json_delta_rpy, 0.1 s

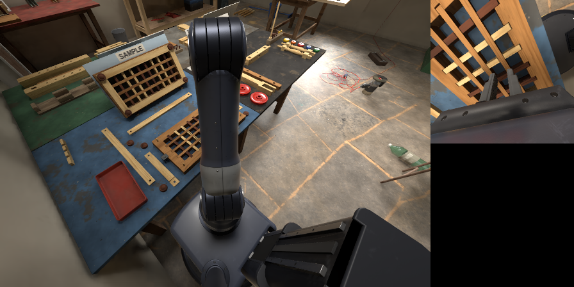R 378 -278 73, 0 -1 -100, -97 24 0, 23. Base. Head -46 56. Camera -10 101 664, 39 -41 -83, -72 -69 0

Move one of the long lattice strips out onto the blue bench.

{"arm": {"position": {"x": -4.0, "y": 11.8, "z": -9.0}, "rotation": {"roll": -0.1, "pitch": 0.1, "yaw": 4.1}}}
